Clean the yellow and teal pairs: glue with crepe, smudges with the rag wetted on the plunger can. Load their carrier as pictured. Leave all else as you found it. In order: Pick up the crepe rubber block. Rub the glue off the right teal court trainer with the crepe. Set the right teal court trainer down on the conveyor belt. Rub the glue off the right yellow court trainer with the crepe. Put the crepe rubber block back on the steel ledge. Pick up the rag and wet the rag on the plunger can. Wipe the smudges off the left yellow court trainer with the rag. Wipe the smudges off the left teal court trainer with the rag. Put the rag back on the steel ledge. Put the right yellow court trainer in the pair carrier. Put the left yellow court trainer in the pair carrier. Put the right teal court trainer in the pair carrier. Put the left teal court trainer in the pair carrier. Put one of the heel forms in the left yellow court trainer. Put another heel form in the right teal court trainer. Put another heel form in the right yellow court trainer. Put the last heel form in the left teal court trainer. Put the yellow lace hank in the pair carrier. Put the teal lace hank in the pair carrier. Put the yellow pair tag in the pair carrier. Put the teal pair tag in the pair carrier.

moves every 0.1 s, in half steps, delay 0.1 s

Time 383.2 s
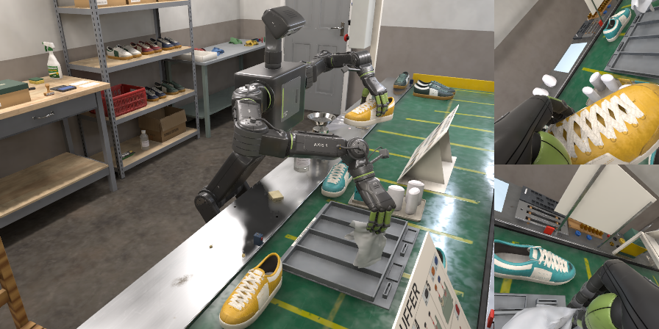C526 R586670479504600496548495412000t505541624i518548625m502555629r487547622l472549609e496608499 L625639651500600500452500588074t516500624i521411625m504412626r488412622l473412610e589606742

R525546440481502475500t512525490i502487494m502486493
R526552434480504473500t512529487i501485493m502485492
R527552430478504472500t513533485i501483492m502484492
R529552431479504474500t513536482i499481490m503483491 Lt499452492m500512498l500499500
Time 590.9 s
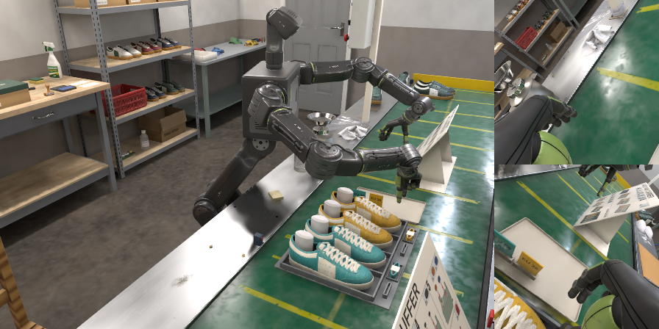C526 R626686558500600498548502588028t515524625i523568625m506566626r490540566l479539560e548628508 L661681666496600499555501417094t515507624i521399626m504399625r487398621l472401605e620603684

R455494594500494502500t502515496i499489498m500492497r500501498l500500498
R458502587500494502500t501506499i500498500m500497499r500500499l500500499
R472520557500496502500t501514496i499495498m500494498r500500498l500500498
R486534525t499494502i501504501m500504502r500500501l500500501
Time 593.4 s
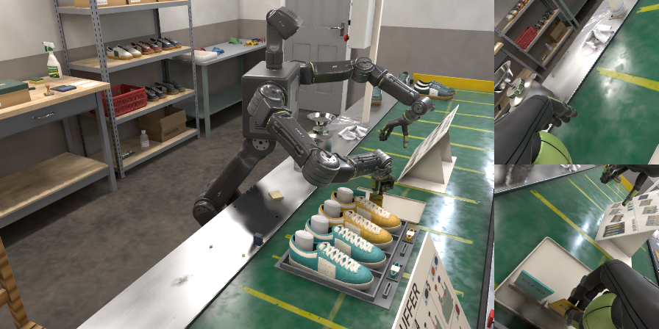C526 R616701577501600500550500587000t516539624i521553624m505552623r490540566l478539560e547636510 L661681666496600499555501417094t515507624i521399626m504399625r487398621l472401605e620603684

Rt502526490i498484492m501485491
Rt503531486m501486490
Rt503536481i494487493
hold
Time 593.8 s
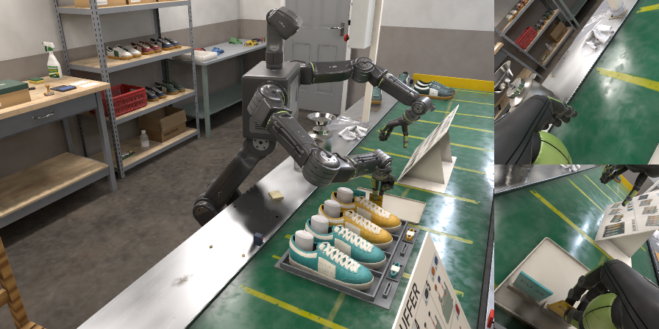C526 R616701578501600500550500587000t516539625i523551624m503550622r490540566l478539560e547636510 L661681666496600499555501417094t515507624i521399626m504399625r487398621l472401605e620603684

hold
Rt500508497i497497498m501499499
Rt501512495i496495497m501498499
Rt501515493i496493496m502496498
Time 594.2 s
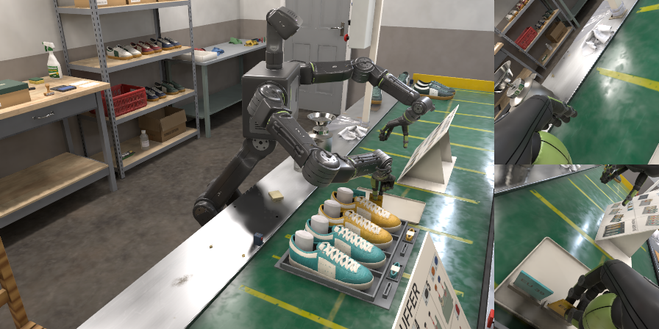C526 R616701577500600500550500586000t516539624i523553624m504553623r490540566l478539560e547636510 L661681666496600499555501417094t515507624i521399626m504399625r487398621l472401605e620603684

Rt501519491i497489494m501493496
Rt501523489i498487493m500491495
Rt503527487i498486493m499489494
hold
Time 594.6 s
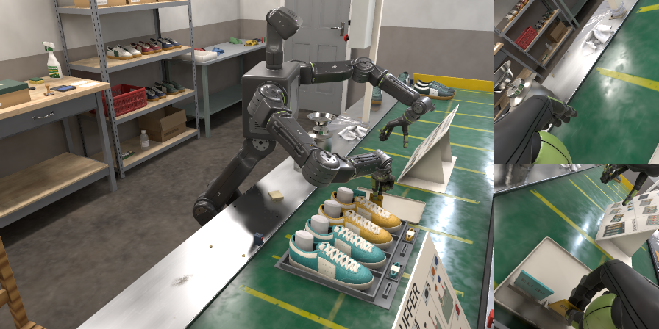C526 R616701577500600500550500586000t514540623i520552623m504552622r490540566l478539560e547636510 L661681666496600499555501417094t515507624i521399626m504399625r487398621l472401605e620603684

hold
R500478500
R498456500500502500500
R499434494500506500500
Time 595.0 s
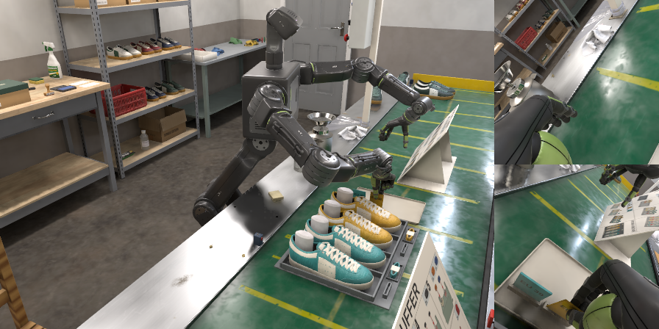C526 R616697577500600500551500586000t514540623i517552623m503551622r490540566l478539560e547634510 L661681666496600499555501417094t515507624i521399626m504399625r487398621l472401605e620603684

R498424483498512500500
R499430469499524498500
R500442457497532497500
R499450452497536497500
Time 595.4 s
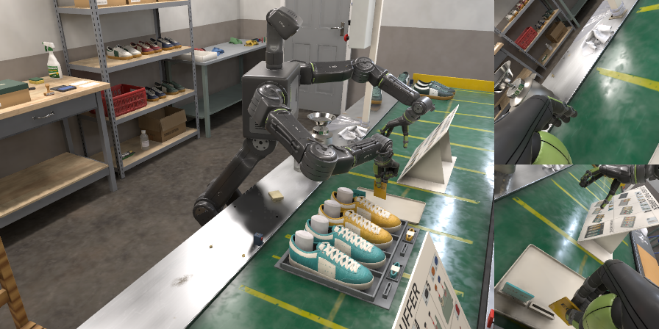C526 R616682571502600498564500577000t515540623i517552623m503550622r490540566l478539560e543627505 L661681666496600499555501417094t515507624i521399626m504399625r487398621l472401605e620603684

R501452453497536497500
R501454453497536497500
R501456453496536499500e480474487
R502460451496536499500e480472487
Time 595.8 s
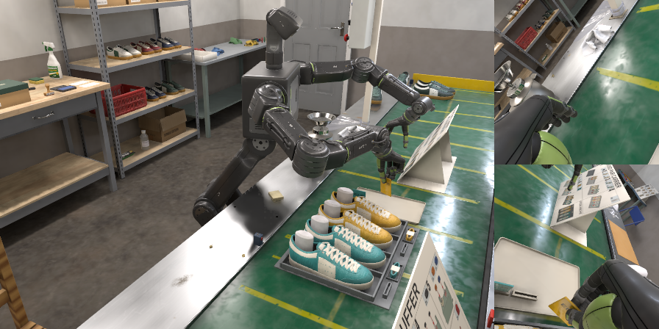C526 R617673560503600495583500556000t515540623i517552623m503550622r490540566l478539560e536622501 L661681666496600499555501417094t515507624i521399626m504399625r487398621l472401605e620603684

R502466451494536499500
R501476453494536499500
R503482453494536499500
R503490453494536499500
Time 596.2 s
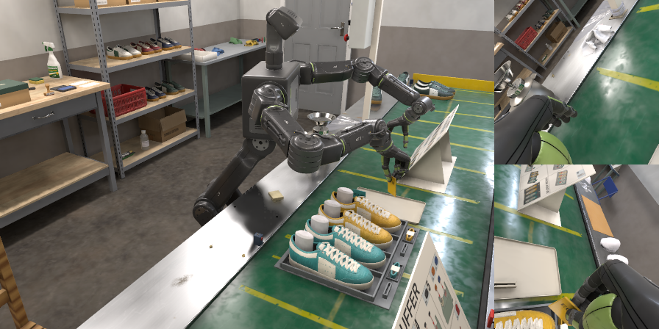C526 R618667549502600490595501532000t515540623i517552623m503550622r490540566l478539560e533619499 L661681666496600499555501417094t515507624i521399626m504399625r487398621l472401605e620603684

R503496453496536499500
R501506453496536501500
R502514451494536501500
R503522451494534501500
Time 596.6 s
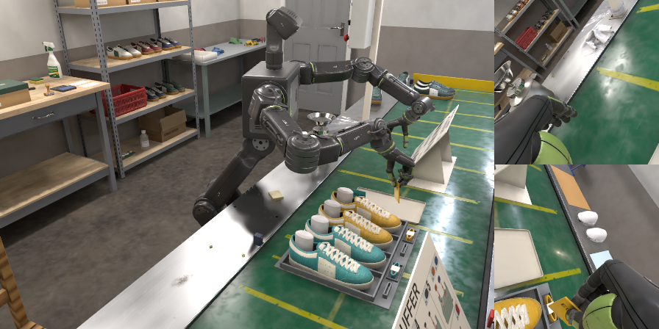C526 R619668538500599487600501505000t515540623i517552623m503550622r490540566l478539560e531619499 L661681666496600499555501417094t515507624i521399626m504399625r487398621l472401605e620603684

R503528453494536501500
R503534453494536501500
R503538453496536501500
R503540451496536501500
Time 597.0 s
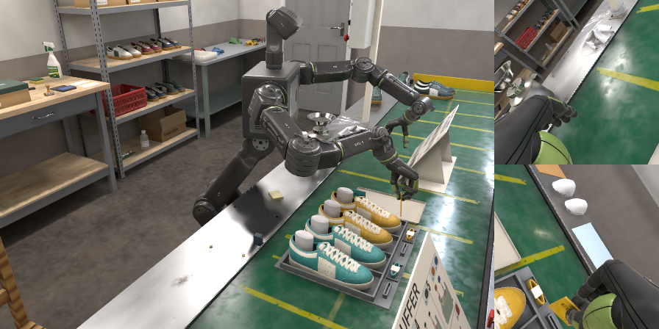C526 R620676528495599484598501478000t515540623i517552623m503550622r490540566l478539560e532622500 L661681666496600499555501416094t515507624i521399626m504399625r487398621l472401605e620603684

R503542451495536503500
R503544453495536503500
R504546456495532503500e520516511
R501550471496522501500e516516510
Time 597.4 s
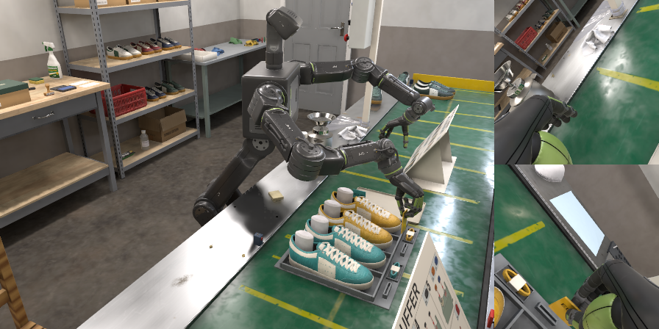C526 R620686517489598483589502454000t515540623i517552623m503550622r490540566l478539560e535626502 L661681666496600499555501416094t515507624i521399626m504399625r487398621l472401605e620603684

R499548487498512500500
R499530498
hold
hold
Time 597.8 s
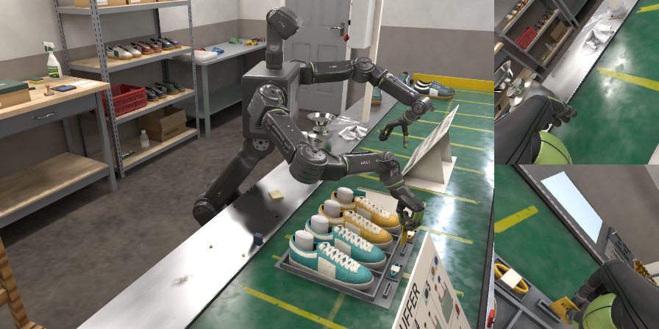C526 R621693515488598483586502449000t515540623i517552623m503550622r490540566l478539560e536629503 L661681666496600499555501417094t515507624i521399626m504399625r487398621l472401605e620603684

hold
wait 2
R500494500
hold
hold
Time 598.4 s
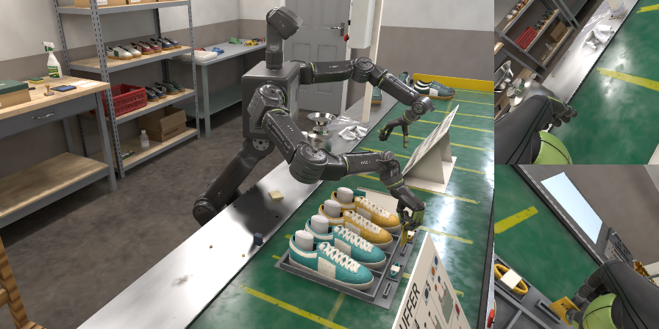C526 R621692515488598483586502449000t515540623i517552623m503550622r490540566l478539560e537629503 L661681666496600499555501417094t515507624i521399626m504399625r487398621l472401605e620603684

hold
R501500504501494502500
R503500505505490503500
R507502506509486506500
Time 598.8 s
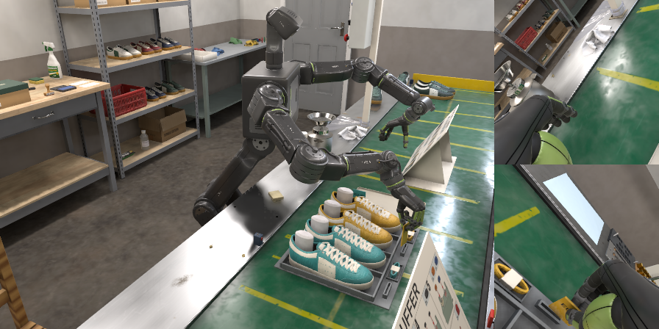C526 R621693516487598484588504453000t515540623i517552623m503550622r490540566l478539560e537629503 L661681666496600499555501417094t515507624i521399626m504399625r487398621l472401605e620603684

R507502504508482508500
R505502505507484506500
R503500503505490503500
R501500502503494503500
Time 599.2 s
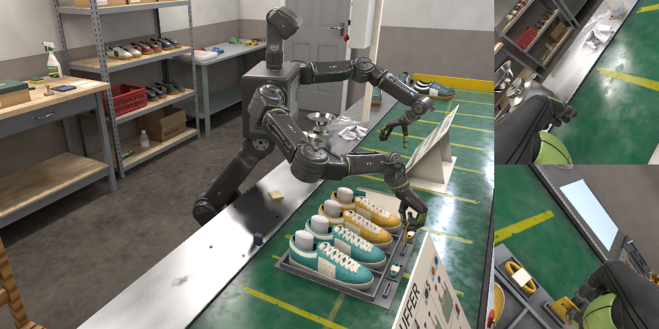C526 R623694516484598488592511463000t515540623i517552623m503550622r490540566l478539560e537628503 L661681666496600499555501416094t515507624i521399626m504399625r487398621l472401605e620603684

hold
hold
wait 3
R496498501
hold
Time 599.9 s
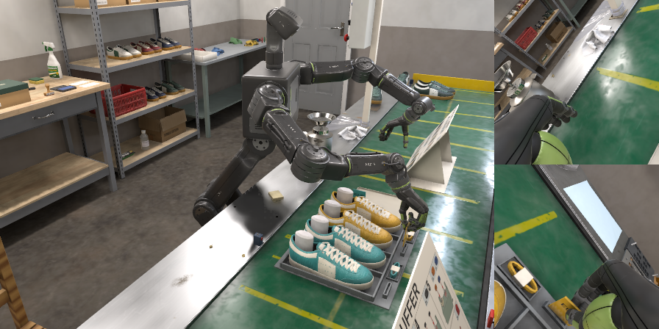C526 R623694516483598488592512464000t515540623i517552623m503550622r490540566l478539560e537628503 L661681666496600499555501417094t515507624i521399626m504399625r487398621l472401605e620603684

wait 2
R500498500
R499500498
hold
R498498500
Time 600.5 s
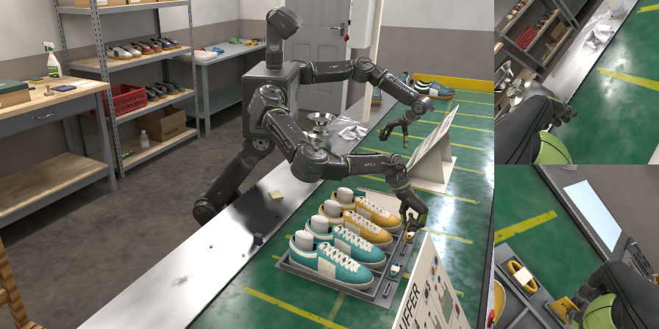C526 R623694516483598488592512464000t515540623i517552623m503550622r490540566l478539560e537628503 L661681666496600499555501417094t515507624i521399626m504399625r487398621l472401605e620603684

hold
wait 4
R500500502
R500504500
R499506498
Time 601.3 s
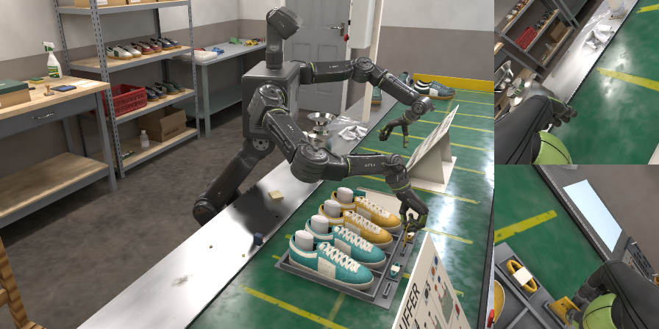C526 R623695516483598488592512464000t515540623i517552623m503550622r490540566l478539560e537628503 L661681666496600499555501417094t515507624i521399626m504399625r487398621l472401605e620603684

R499508498
R498506500500502500500
hold
R500498500
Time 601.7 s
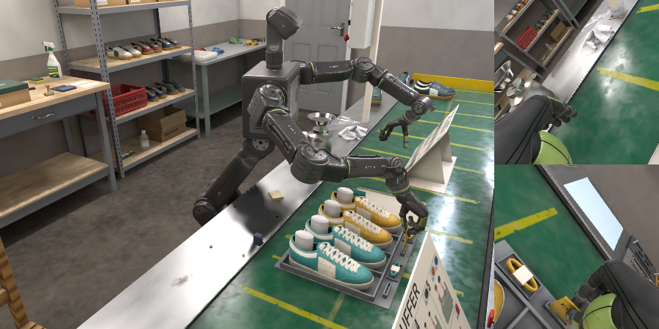C526 R623697515483598488592512463000t515540623i517552623m503550622r490540566l478539560e537629503 L661681666496600499555501417094t515507624i521399626m504399625r487398621l472401605e620603684

hold
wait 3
R499500504
R501502506
R501504506504498499500
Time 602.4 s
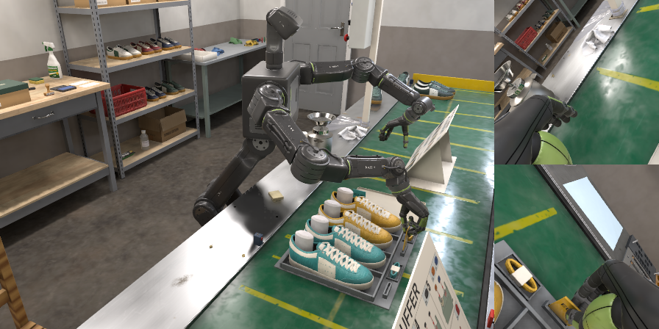C526 R623697515483598488592512463000t515540623i517552623m503550622r490540566l478539560e538629503 L661681666496600499555501417094t515507624i521399626m504399625r487398621l472401605e620603684

R496504499510498494500
R494502492514500491500
R492502492515500489500
R492502492515500489500
